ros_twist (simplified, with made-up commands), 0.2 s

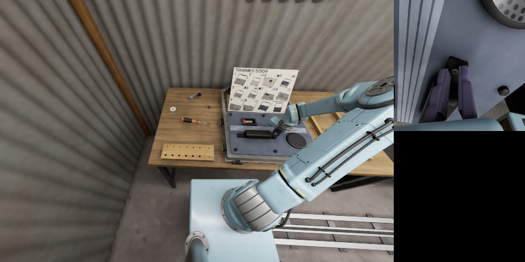R 430 -277 101, 1 0 -100, -84 -55 0, 13. Base. Head 0 55. Camera 12 185 740, 57 0 -82, 0 -100 0

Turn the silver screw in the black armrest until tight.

twist: {linear: {x: 0.007, y: -0.003, z: -0.021}, angular: {x: -0.01, y: 0.00, z: 2.08}}
gripper: {position: 0.013}
cmd_vel: {linear: {x: 0.000, y: 0.000}, angular: {z: 0.00}}
head: {pan: 0.00, tilt: 0.00}
